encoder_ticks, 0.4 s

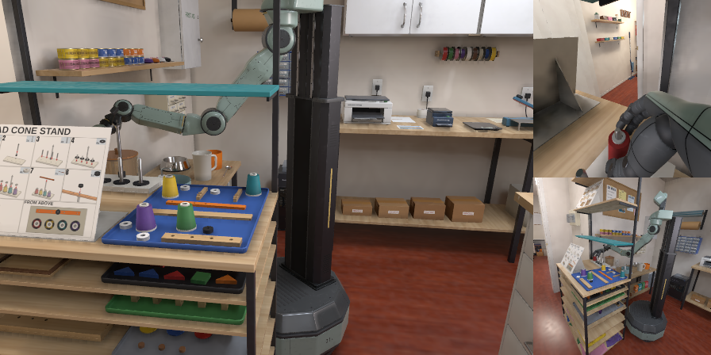R joints 27 34 70 35 -63 10, 805 -183 939, 31 56 -76, 89 -46 3, 53, tips 20 20 149, 31 92 151, 8 92 150, -13 49 79. Torso joints 647. Base. Camera 1096 1293 1327, -57 -76 -31, -80 60 0
2351,2440,2849,2444,1330,2160,53,20,20,149,31,92,151,8,92,150,-13,49,79,647,0,0,2048

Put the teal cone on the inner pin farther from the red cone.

2364,2432,2938,2444,1258,2176,57,20,19,149,31,93,151,8,94,150,-14,49,80,647,0,0,2048
